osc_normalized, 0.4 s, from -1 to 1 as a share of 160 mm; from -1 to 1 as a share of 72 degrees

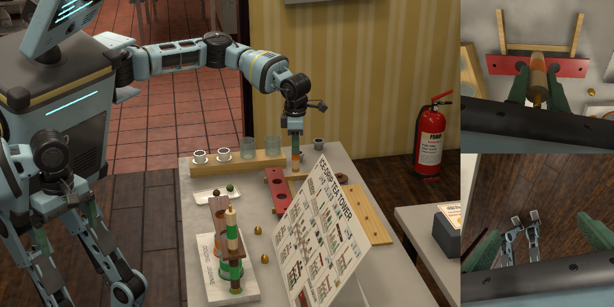R 419 -270 317, 0 0 -100, -10 -100 0, 110. L 491 539 174, -1 1 -100, 51 -86 -1, 24. Base. Camera 1335 -854 1055, -55 69 -48, 80 60 -6

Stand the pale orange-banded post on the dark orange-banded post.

[0.000, 0.000, 0.000, 0.000, 0.000, 0.000, -1.00, -0.023, -0.191, 0.078, 0.000, 0.000, 0.027, 0.74, 0.000, 0.000, 0.000]
